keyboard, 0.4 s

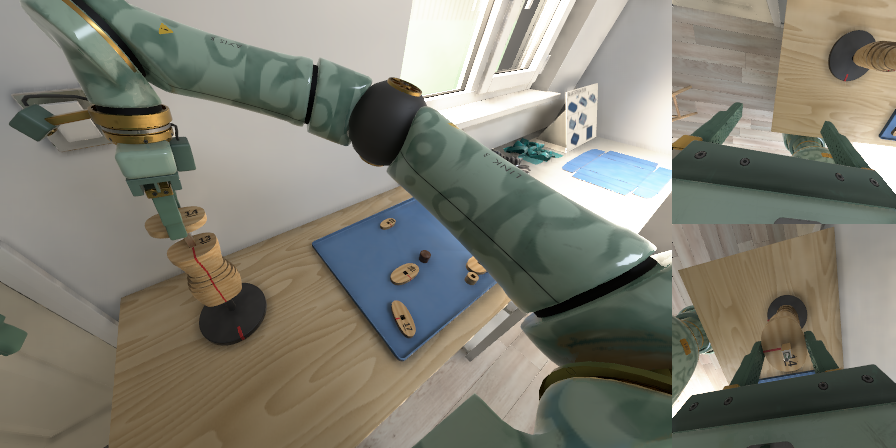R -243 218 257, -12 99 -8, -55 0 84, 56. L -364 222 56, 0 100 0, 88 0 47, 110. Base. Head -28 42. Camera 520, 0 67 74, 100 0 0

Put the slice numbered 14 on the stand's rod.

R> d2 f29 k8 j12 x2
